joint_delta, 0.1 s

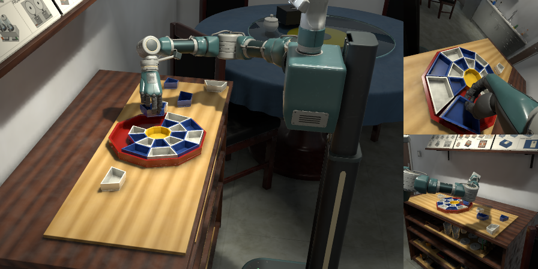R joints 73 43 -69 80 107 -87 -74, 550 -142 93, 3 -7 -100, -32 94 -8, 0, tips 15 39 123, 24 52 125, 7 53 124, -10 43 55, -22 42 51. Torso joints 657. Base. Camera 168 1489 944, 11 -86 -49, -99 -15 3

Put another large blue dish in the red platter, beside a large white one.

R500500500500500500501500t503518493i498493497m499492496r500499501l500500500 B500500500
